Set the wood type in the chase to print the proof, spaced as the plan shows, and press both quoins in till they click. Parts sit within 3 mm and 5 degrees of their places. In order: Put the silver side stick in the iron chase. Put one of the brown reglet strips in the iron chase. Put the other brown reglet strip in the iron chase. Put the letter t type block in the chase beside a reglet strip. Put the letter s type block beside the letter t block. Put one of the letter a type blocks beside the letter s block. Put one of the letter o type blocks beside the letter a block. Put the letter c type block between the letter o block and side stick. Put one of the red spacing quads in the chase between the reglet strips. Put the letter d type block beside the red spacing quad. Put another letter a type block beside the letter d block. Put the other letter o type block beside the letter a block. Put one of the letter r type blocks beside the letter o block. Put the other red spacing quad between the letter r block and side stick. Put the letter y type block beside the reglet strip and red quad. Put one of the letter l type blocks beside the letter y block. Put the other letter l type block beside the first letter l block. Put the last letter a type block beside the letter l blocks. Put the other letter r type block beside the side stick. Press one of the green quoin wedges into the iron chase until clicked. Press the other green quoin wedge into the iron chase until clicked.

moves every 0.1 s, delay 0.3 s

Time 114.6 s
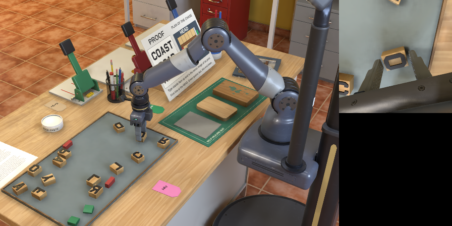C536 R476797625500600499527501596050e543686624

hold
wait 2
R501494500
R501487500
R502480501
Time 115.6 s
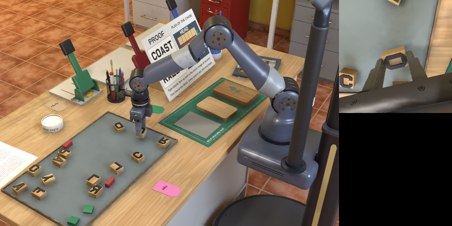C536 R476789626500600499527501596041e546682624

R535490542500489500500
R538492547501487500500
R539493548501487500500
R539493548501487500500
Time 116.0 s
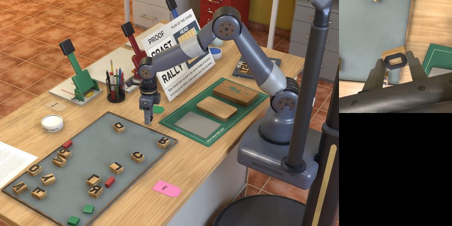C536 R489783642500600499512501599041e556675631

R539493548500488500500
R539494547500488499500
R539495547501487499500
R539496547501487500500
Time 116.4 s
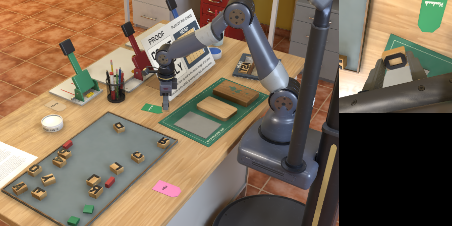C536 R506780663499600499493501600041e567669639

R539496547501487500500
R540497549501487499500
R539498548501487499500
R538500548500487500500
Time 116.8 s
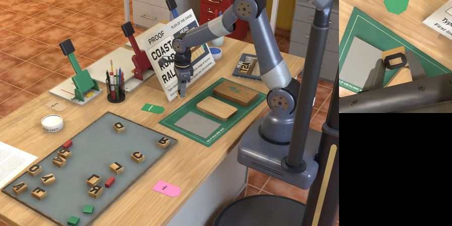C536 R520779681499600499475501597041e576666646

R538500547500487500500
R539501547501487499500
R538501547501488499500
R538502548501488500500
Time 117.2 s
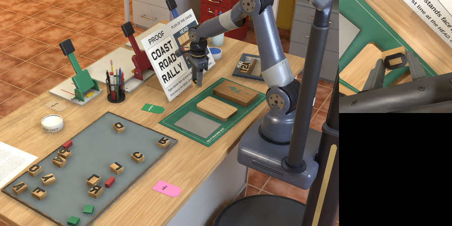C536 R537779702499600499457501590041e582666655

R539503549501487500500
R538503547500487499500
R538503547500487499500
R537504546501487500500
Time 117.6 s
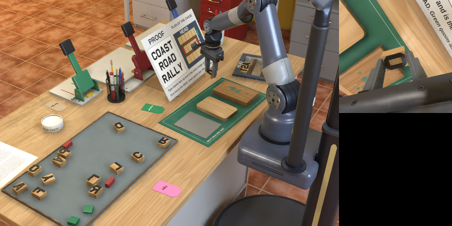C536 R554780723500600499441500580041e587669665

R538504547501487500500
R538504547501488500500
R538505548501488500500
R537505546501487499500
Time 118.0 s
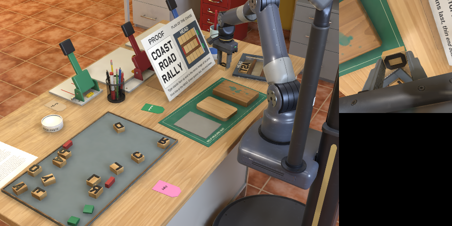C536 R570782744500600499426501567041e593676677

R538505546500487499500
R538506546500488500500
R537506545501488500500
R532505540501489500500
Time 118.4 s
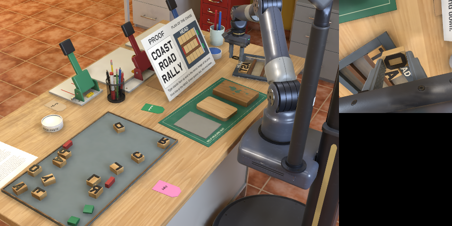C536 R589784768500600499413501550041e600687691

R526504532501491500500
R518502521501494500500
R510501513501496499500
R505500506
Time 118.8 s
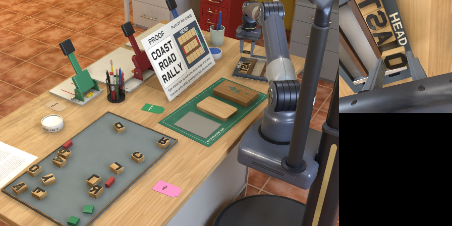C536 R601787783500600499407500537041e606703702

R501499501500500500500
R500498499
hold
hold
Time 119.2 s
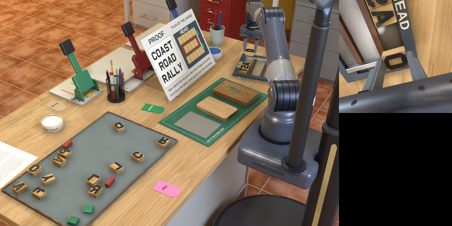C536 R604787787501600500406501534041e608707705

R498500495
R497502490
R496502486
R496502484
R495502485
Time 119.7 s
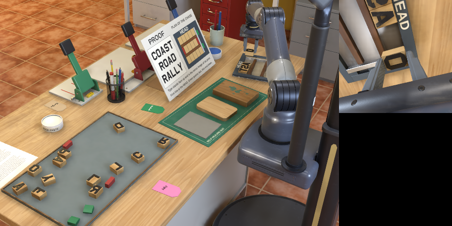C536 R604788785500600499406501534041e607705704

R496503487
R497503490
R498504494
R499505498
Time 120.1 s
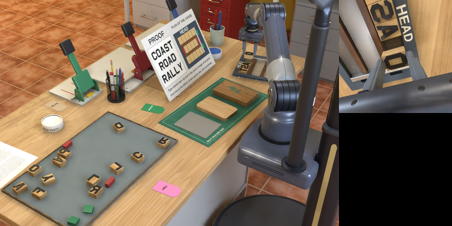C536 R602789779500600500406500534041e607699700

R500507499
R500509499
R500510499
R499509499
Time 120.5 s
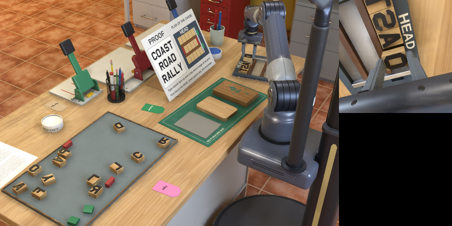C536 R601792778500600500406501534041e606699700

R499508498
R498505498
R498502498
hold
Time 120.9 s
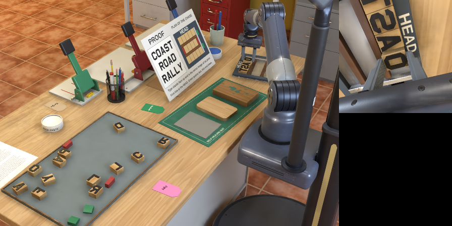C536 R601796777500600500406501534041e606700701

hold
R499499499500500500510
R499499499500500500505
hold
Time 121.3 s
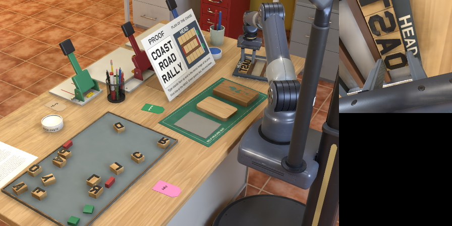C536 R601797777501600500406501534041e606701701

hold
hold
hold
hold
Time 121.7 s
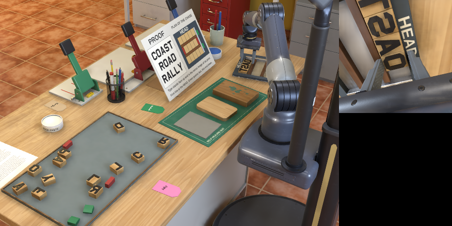C536 R600797777501600500406501534046e606701701

hold
R500499498
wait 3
R500494499
R499487498
R496480493
R491477486500501500500
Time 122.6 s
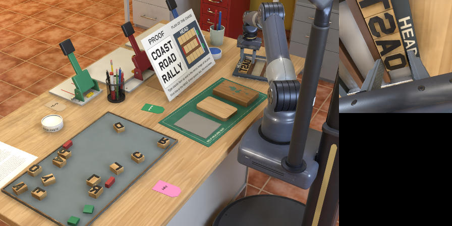C536 R600797777501600499406501534046e606700701

R482479473500502500500
R473485461500503500500
R467489452500503501500
R466492449500504501503
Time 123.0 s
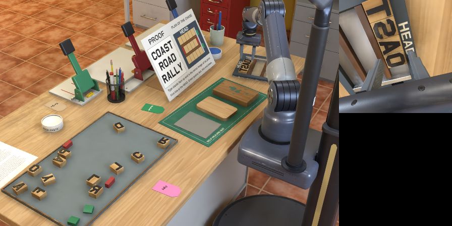C536 R597789773501600500406501535046e604691695

R464493447500504500500
R464494447500504500500
R464494447499504500500
R465494448499504500500
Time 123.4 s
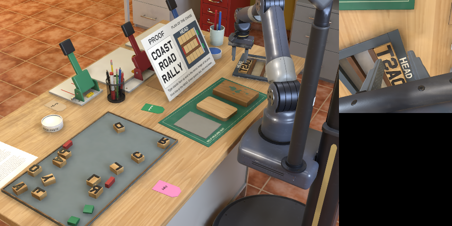C536 R583784752500600500408500540049e597677680

R463495447500504500500
R463495447500503501500
R464496448499503501503
R464497447499504501500
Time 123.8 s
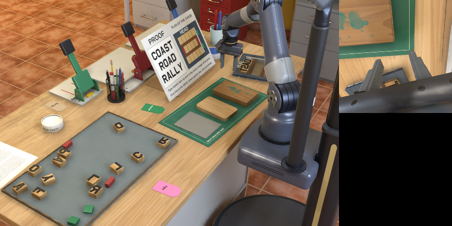C536 R565782726501600501411501546049e592669666

R464498448499504500500
R465499449499504500500
R464500448500504501500
R464500449500504501500
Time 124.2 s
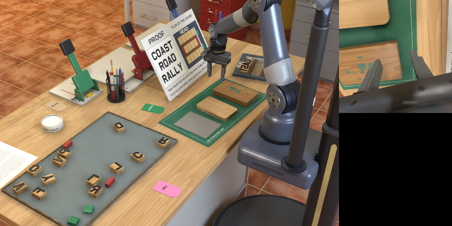C536 R551781705500600500413500550052e588664653

R464500449499504500500
R463501448499504500503
R462502447499504501500
R463502448499503501500
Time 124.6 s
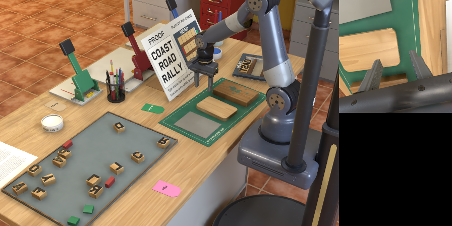C536 R536780683501600501417500555052e583663644

R463503449499503501500
R462503448499504501500
R463503449499504500500
R463504448500504500500
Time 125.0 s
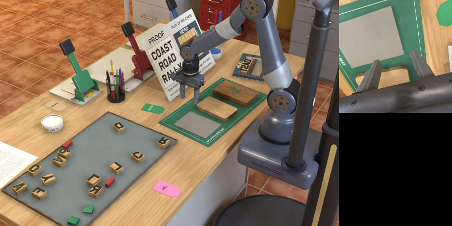C536 R518782656500600500420500560055e575664636

R463504448500504501500
R462504448499504501500
R463505449499504501500
R463505449499504501500
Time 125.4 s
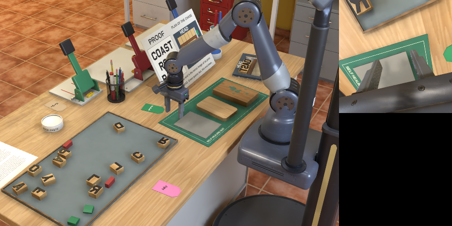C536 R502783634500600501424500565055e565668627

R464505449499503500500
R464505450499503500500
R468504455500503501500
R475503463500503501500
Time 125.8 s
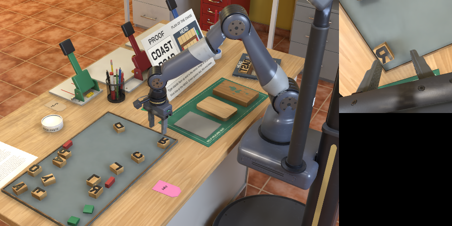C536 R486786611501600500428500569055e554676617

R483502475
R490501485499501500500
R496500494
R499500499
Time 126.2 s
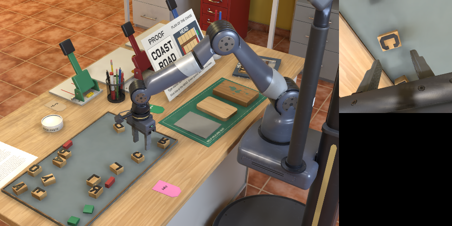C536 R475788594500600501431500572055e546684609

hold
hold
hold
hold
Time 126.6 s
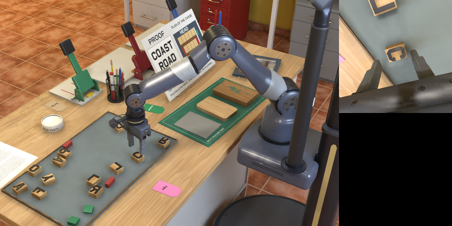C536 R474788592501600500431500573055e545686608

R502499501
R502499502
hold
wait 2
R501504501500500501495
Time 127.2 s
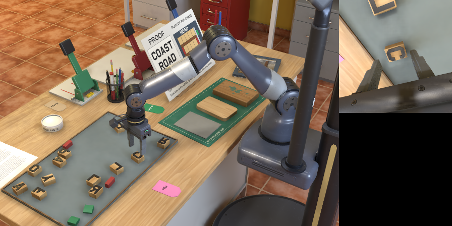C536 R474788593500600500431500573055e545685609

R501509501
R502513501
R501514501500499500500
R501512501
R501508500
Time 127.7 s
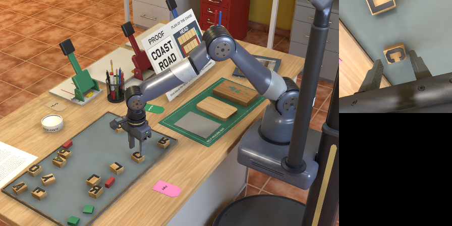C536 R474793593500600500431500572050e544686608

R501505500
R501504500
hold
hold
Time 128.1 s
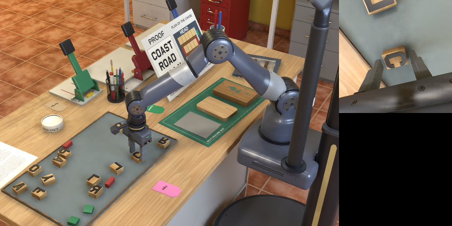C536 R474796593500600500431500572050e542688608

R501499500500500500485
hold
hold
hold
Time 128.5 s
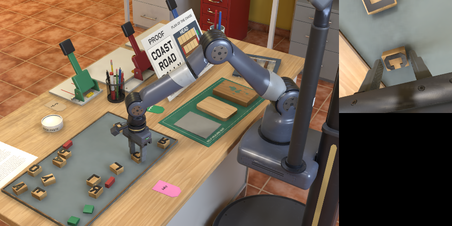C536 R474797593500600500431500572046e542689608

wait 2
R501493501
R501486501
R502479502500501500500
R504476505500502500500
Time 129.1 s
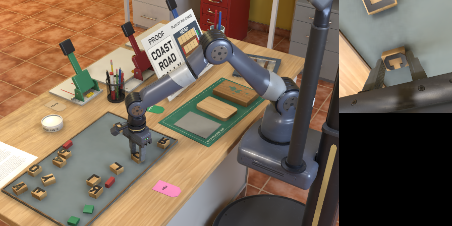C536 R474796593500600500431500572041e543688608

R511478515500506500500
R520482527500511500500
R528485539500516500500
R533488548500519500500
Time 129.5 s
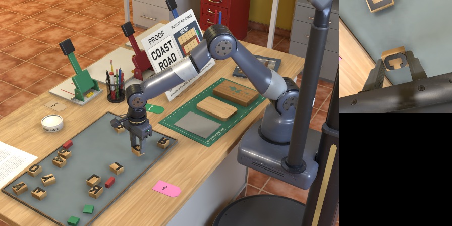C536 R477786598500600500436500577041e547683610

R536491552500521500500
R537493552500521500500
R536495551500521500500
R537496553500521500500
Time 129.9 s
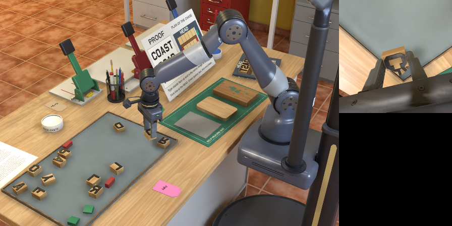C536 R489782616499600500457500590041e558672620

R537496553500521499500
R537497552501521499500
R537498553501522500500
R536498552500521500500
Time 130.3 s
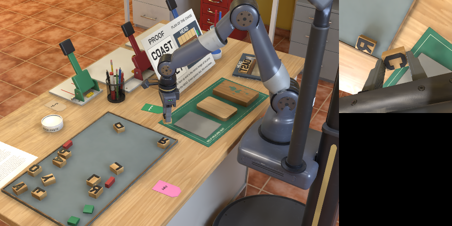C536 R505780638499600499487501599041e569666629

R535498552500521499500
R536499554501521499500
R537499554501521500500
R536499552501521500500
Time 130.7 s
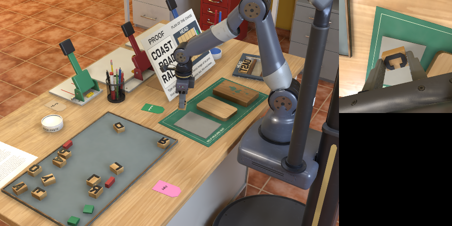C536 R520779661499600499520501598041e578663637

R536499552501521499500
R536500553500521499500
R535500552500521500500
R535500553501521500500
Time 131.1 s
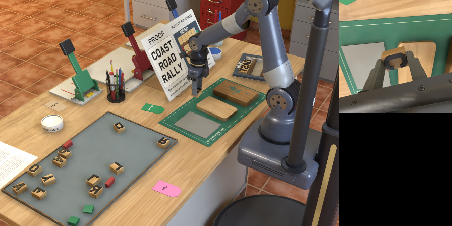C536 R536779685500600500550500586041e585662645

R535501553501520499500
R536501553500520499500
R536502553500521500500
R536502553501521500500
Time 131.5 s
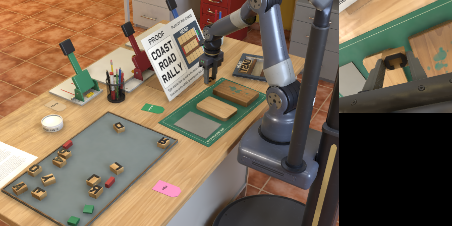C536 R551779707500600500575500566041e589664655

R536502553501521499500
R535503553501521499500
R535504553501521500500
R535504551500521500500
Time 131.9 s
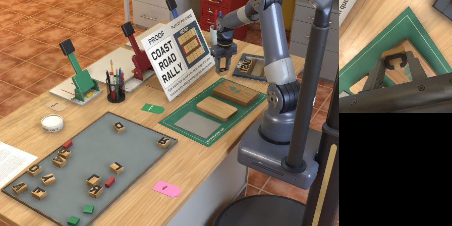C536 R569780733500600500594500535041e593670668

R536505551500521500500
R536506553501522499500
R535507552501521499500
R533507549501520500500
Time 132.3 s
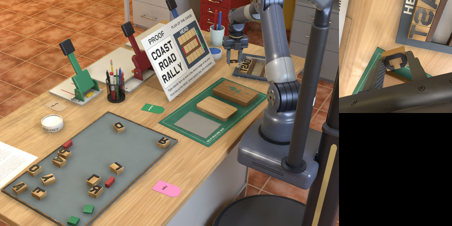C536 R583782753500600499600500507041e599679683

R530507543501518500500
R525506536501515500500
R517504526501510500500
R511502516500506500500
